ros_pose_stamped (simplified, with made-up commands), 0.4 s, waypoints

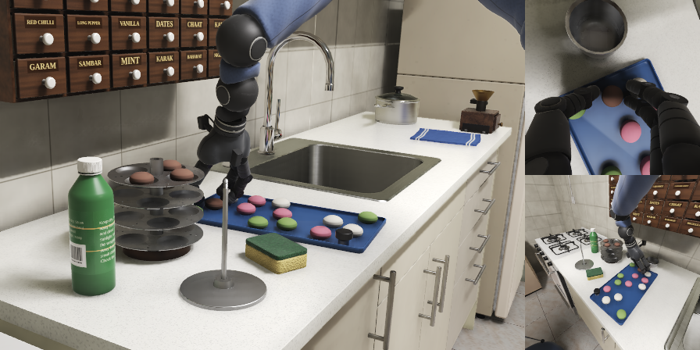R 696 -590 941, 22 -40 -89, -73 -67 12, 42, tips 0 -33 176, 15 32 178, -15 32 178. Camera 501 608 1307, 7 -96 -25, -100 -9 4
pose: {position: {x: 0.6958, y: -0.5896, z: 0.9409}, orientation: {x: 0.896, y: -0.377, z: 0.184, w: 0.144}}
gripper: {position: 0.0420}
thumb: {thumb_x: 0.0000, thumb_y: -0.0327, thumb_z: 0.1765}
index: {index_x: 0.0152, index_y: 0.0319, index_z: 0.1784}
middle: {middle_x: -0.0152, middle_y: 0.0317, middle_z: 0.1784}

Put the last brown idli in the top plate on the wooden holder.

pose: {position: {x: 0.6968, y: -0.5893, z: 0.9400}, orientation: {x: 0.897, y: -0.376, z: 0.182, w: 0.145}}
gripper: {position: 0.0352}
thumb: {thumb_x: 0.0000, thumb_y: -0.0318, thumb_z: 0.1762}
index: {index_x: 0.0152, index_y: 0.0299, index_z: 0.1774}
middle: {middle_x: -0.0152, middle_y: 0.0297, middle_z: 0.1774}
